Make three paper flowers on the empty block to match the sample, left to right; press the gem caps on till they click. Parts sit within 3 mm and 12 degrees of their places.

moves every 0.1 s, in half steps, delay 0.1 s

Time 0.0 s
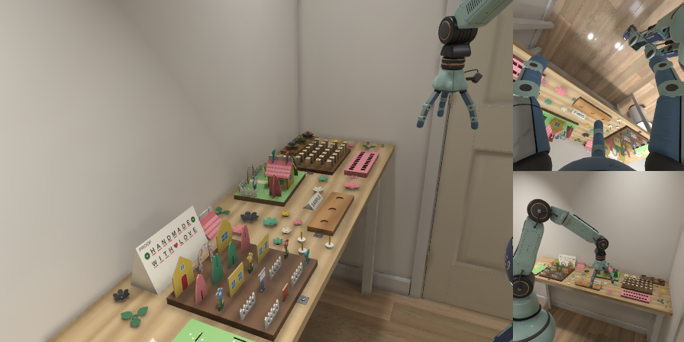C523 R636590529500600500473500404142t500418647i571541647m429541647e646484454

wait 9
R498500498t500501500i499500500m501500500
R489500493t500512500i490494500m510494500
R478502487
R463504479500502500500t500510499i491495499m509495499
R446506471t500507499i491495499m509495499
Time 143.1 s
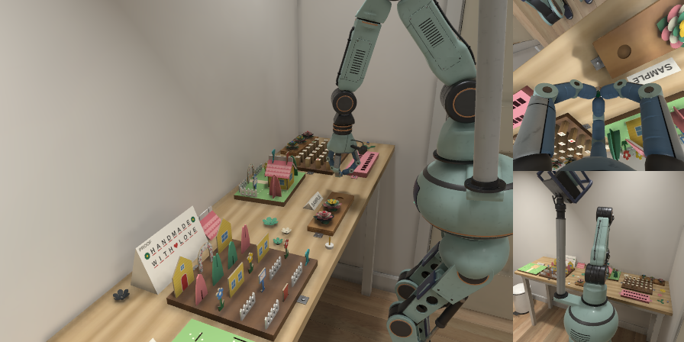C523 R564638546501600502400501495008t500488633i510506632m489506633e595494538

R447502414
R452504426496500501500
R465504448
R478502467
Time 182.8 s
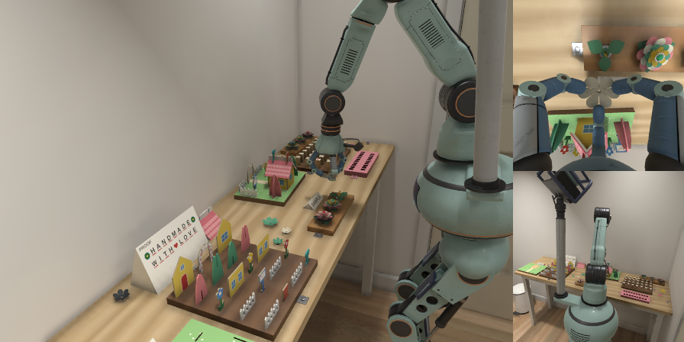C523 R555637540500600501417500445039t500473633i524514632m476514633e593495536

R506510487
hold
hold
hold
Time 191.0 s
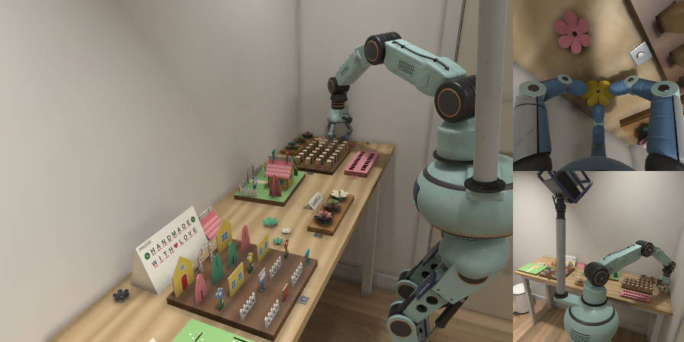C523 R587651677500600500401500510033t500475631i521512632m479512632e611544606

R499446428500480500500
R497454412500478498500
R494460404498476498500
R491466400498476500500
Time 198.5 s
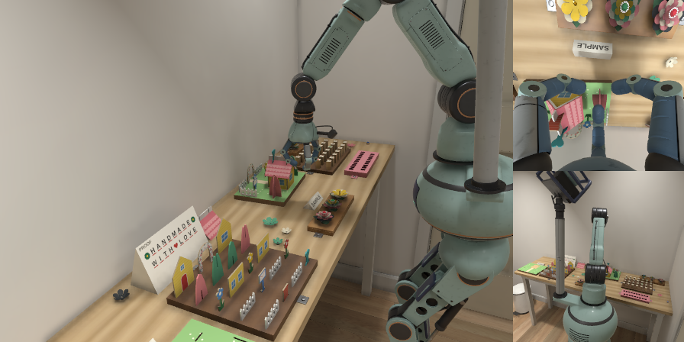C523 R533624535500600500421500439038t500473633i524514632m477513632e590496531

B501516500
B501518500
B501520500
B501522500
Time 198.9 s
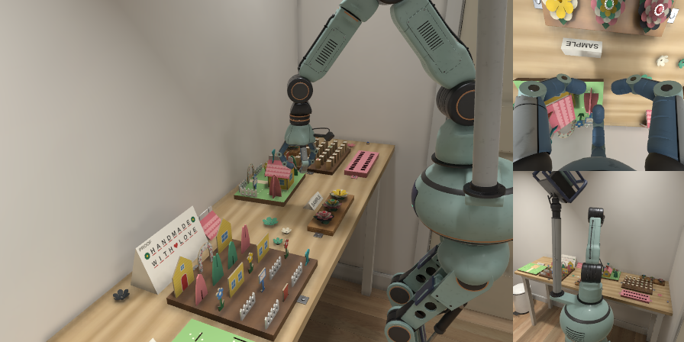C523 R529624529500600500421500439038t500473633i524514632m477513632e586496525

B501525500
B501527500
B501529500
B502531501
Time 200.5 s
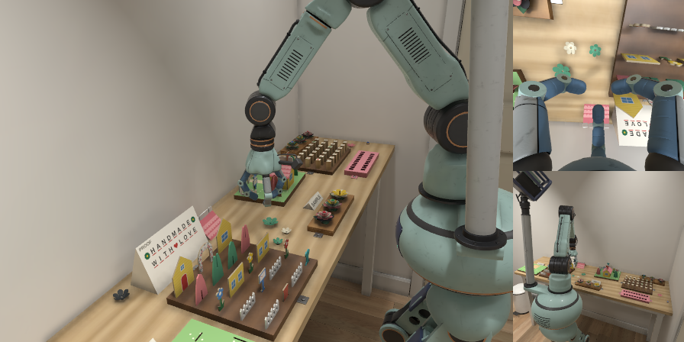C523 R500624479500600500421500439038t500473633i524514632m477513632e557496474

B501539501
B502539500
B502537500
B502537500
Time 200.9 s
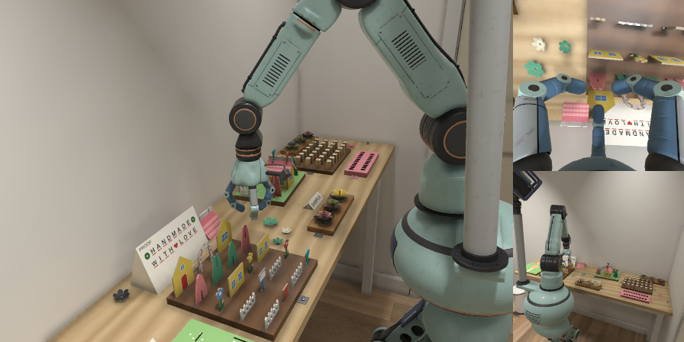C523 R492624463500600500421500439038t500473633i524514632m477513632e549496459

B502536500
B502535500
B502533500
B502531500
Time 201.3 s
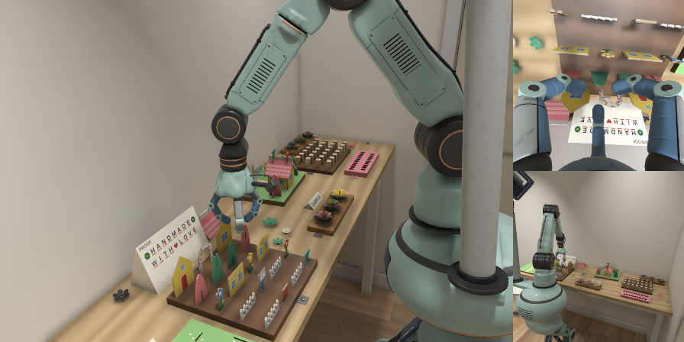C523 R484624450500600500421500439038t500473633i524514632m477513632e541496445

B501529500
B501528500
B501526500
B501524501
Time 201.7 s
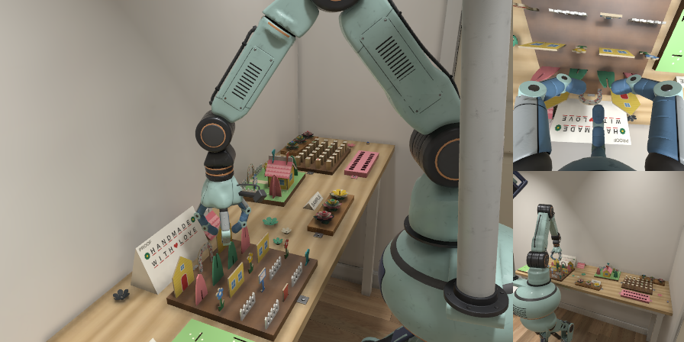C523 R477624438500600500421500439038t500473633i524514632m477513632e534496434

B501522501
B501519500
B501517500
B501515500
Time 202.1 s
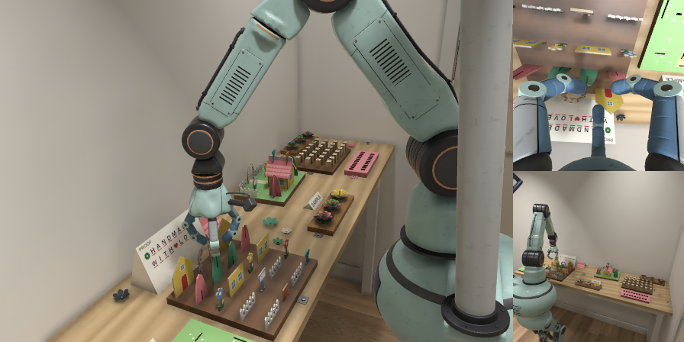C523 R472624430500600500421500439038t500473633i524514632m477513632e530496426

B501512500
B501509500
B500506500
B500504500
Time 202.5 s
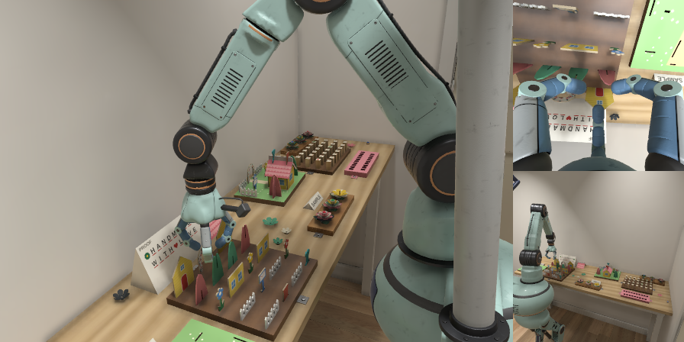C523 R470624425500600500421500439038t500473633i524514632m477513632e527496421

hold
hold
hold
hold
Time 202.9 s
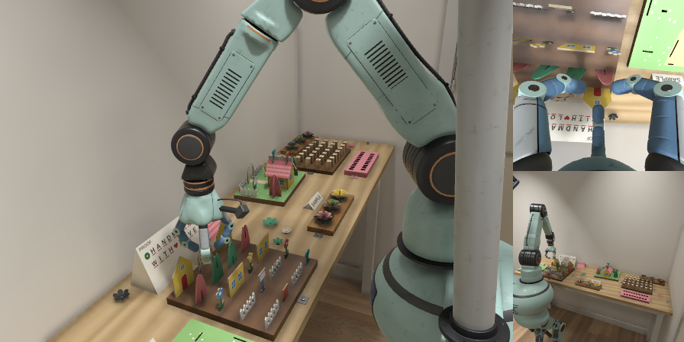C523 R469624424500600500421500439038t500473633i524514632m477513632e526496420

hold
R498500500
R486496502500506500500
R472490502500514500500
R454484504502522500500
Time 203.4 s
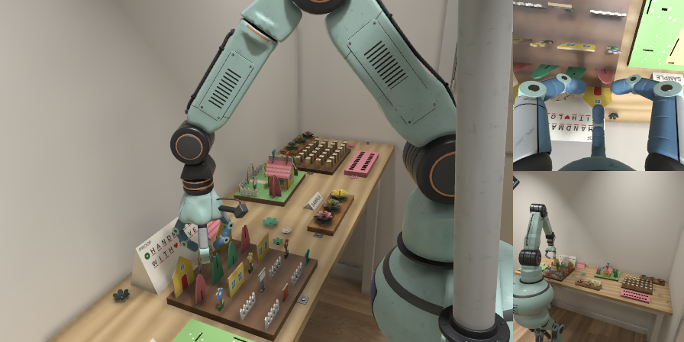C523 R468624424500600500420500440038t500473633i524514632m477513632e526496420

R436476506502528502500
R426472506502534502500
R422472506502536502500
R420478508504536503500
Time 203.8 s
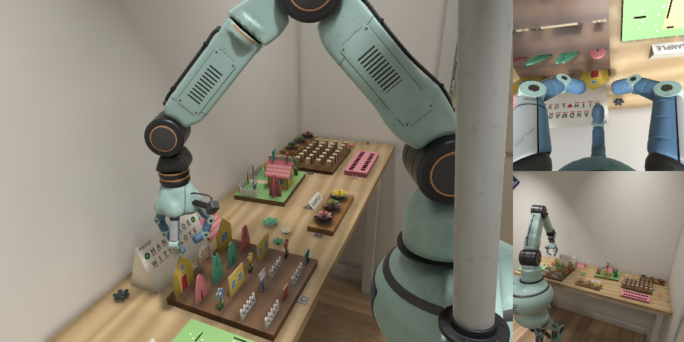C523 R455619425500600501409500458038t500473633i524514632m477513632e521500420

R418486509504536503500
R418506507502538504500
R422526506502536504500
R432544505502536504500
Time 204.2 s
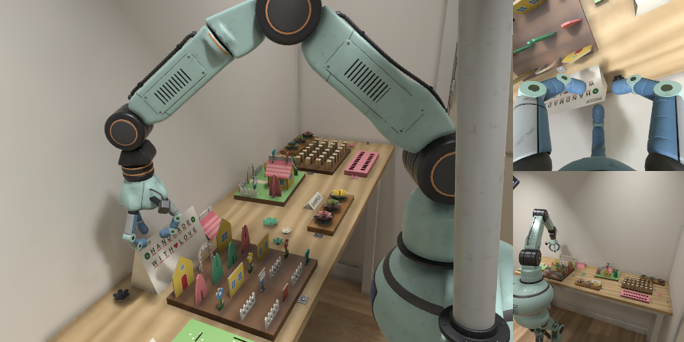C523 R435617428499600504401500488038t500473633i524514632m477513632e509512420

R442558505502536504500
R452568504502536504500
R458574503501536506500
R466574502501534506500
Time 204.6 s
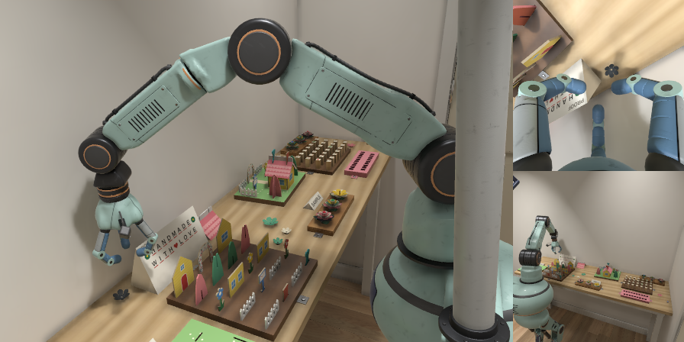C523 R424628429499600506401499512038t500473633i524514632m477513632e501523420

R472570504503532506500
R480554503502524504500
R488534500501516504500
R494518501500508502500
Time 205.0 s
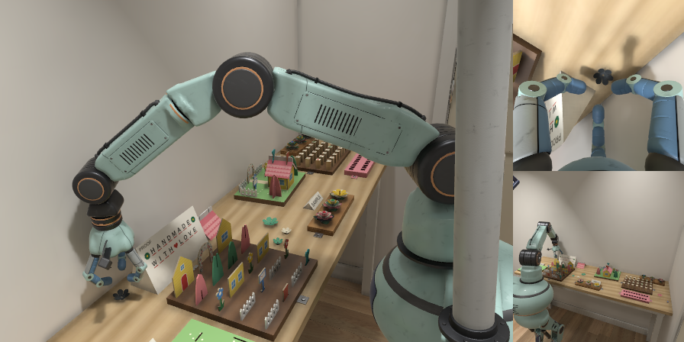C523 R418642429498600508406495535038t500473633i524514632m477513632e494536420

hold
hold
hold
R498508502
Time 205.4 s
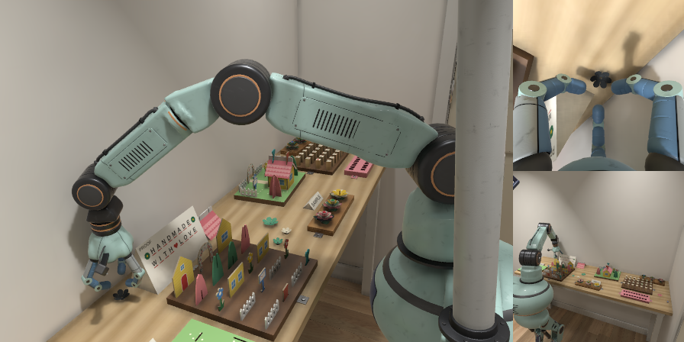C523 R417645429497600508408495538038t500473633i524514632m477513632e493538420

R495520505
R493532507
R493538505
R496534502
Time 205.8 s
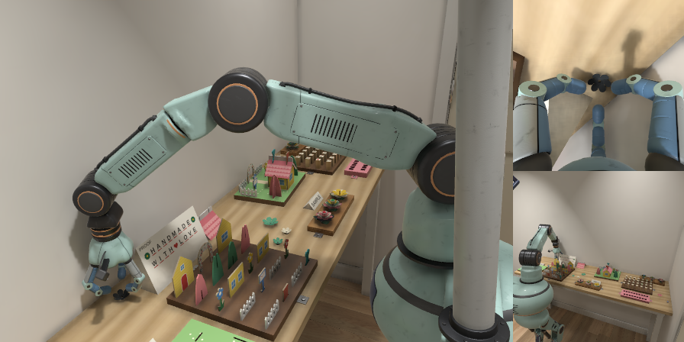C523 R416650431498600508408495538038t500473633i524514632m477513632e492541420

R498526500
R500518500
R500514500t500506499i495497500m505497500
Rt500512499i490494500m510494500
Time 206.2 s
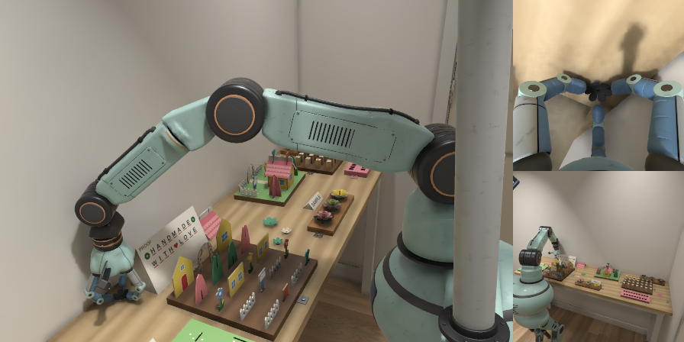C523 R416655431497600508408495538038t500473633i523514632m477513632e491546420

R500504500i490494500
Rt500500499i498499499m502499499
Rm501499497
Ri501499498
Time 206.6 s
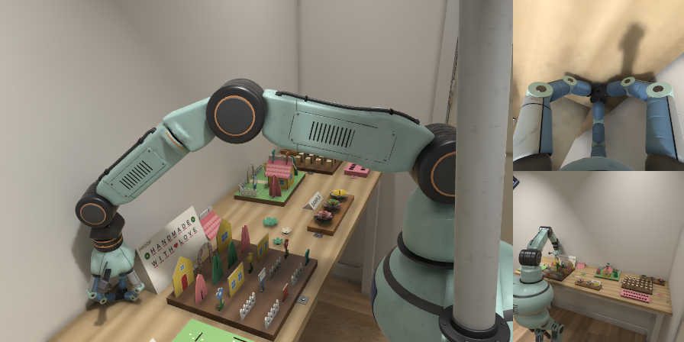C523 R416655431497600508408494538026t500480633i518511633m482511634e491546420

hold
R502500500i501500500
R502490500
R500476500
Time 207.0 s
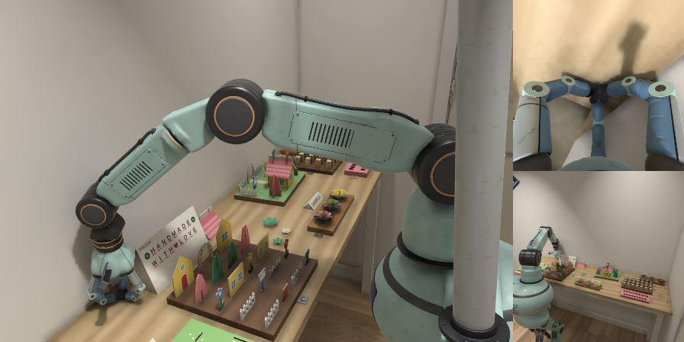C523 R416656431498600508408495538027t500479632i519511631m482510632e491547420

R498454498t500502500i498499500m501499500
R500434498
R500416500
R502408502
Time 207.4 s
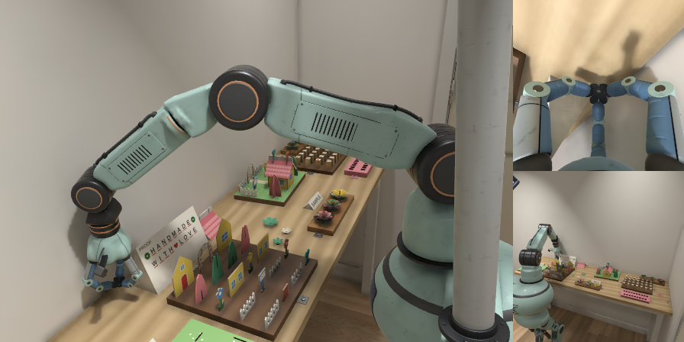C523 R416644431497600508408494538026t500479632i518511632m482511632e493540420

R504418503
R509432507
R525446519
R543452533
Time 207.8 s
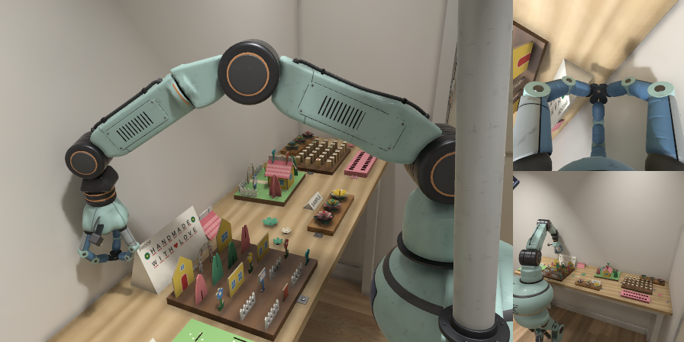C523 R417627432497600508408494538026t500479632i518511632m482511632e497530420

R563460548498502498500
R576466561
R581474564
R583480564498502498500i499498498
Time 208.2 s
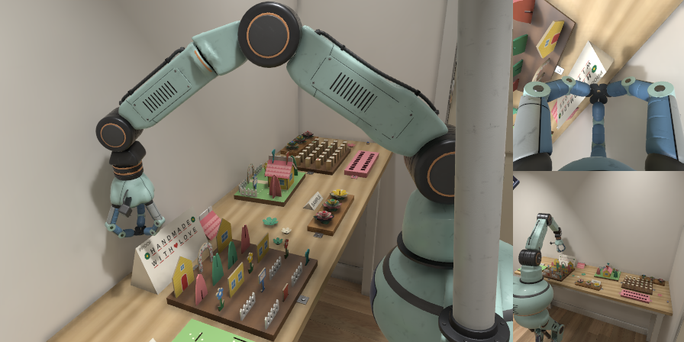C523 R432619443497600507408495539026t500479632i518511632m482511632e507516425

R585484566
R587486567
R585490566500502498500
R583494566
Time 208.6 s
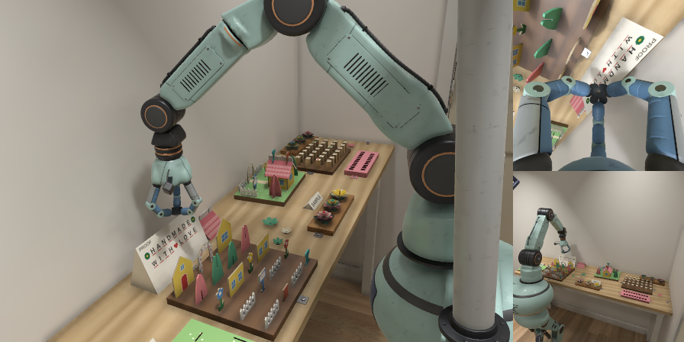C523 R451616457497600506408495539026t500479632i518511631m482510632e519504431

R583496566
R585498566500500498500
R585498566498502498500
R587500567
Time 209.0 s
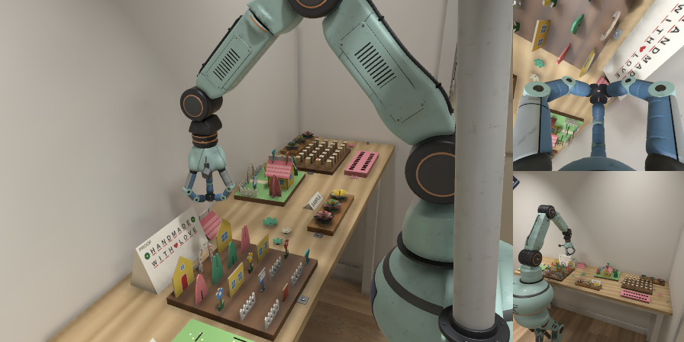C523 R470615471498600505409496540026t500479632i518511631m482510632e529498436

R585504566
R585504566500502498500
R585506566
R585508566
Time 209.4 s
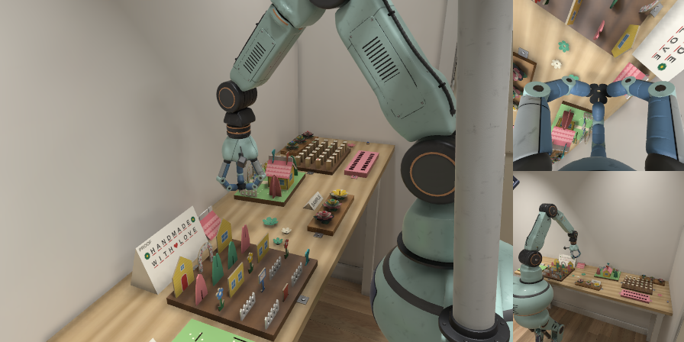C523 R488615486498600504409497542026t500479632i518511631m482510632e538494441

R587510567500500498500
R585512566498502498500
R585514566
R585516566
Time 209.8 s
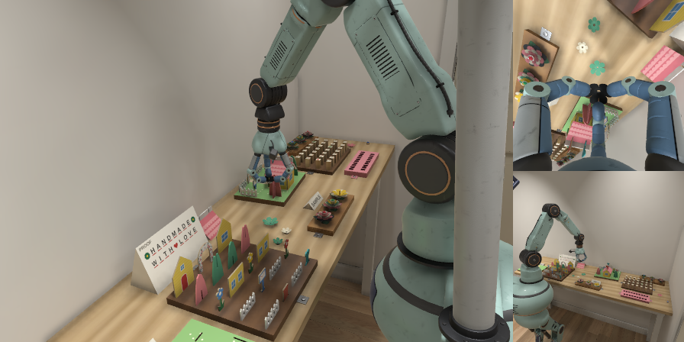C523 R508618500498600502409497542026t500479632i518511631m482510632e544494447

R585520566500502498500
R583522564
R583524564
R583528566500500498500
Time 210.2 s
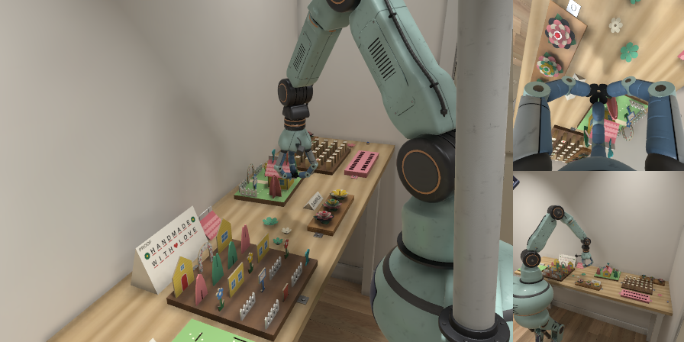C523 R526622514499600502410498543026t500479632i518511631m482510632e550496456

R581530564
R581532562500502498500
R581536562
R578540560500502498500
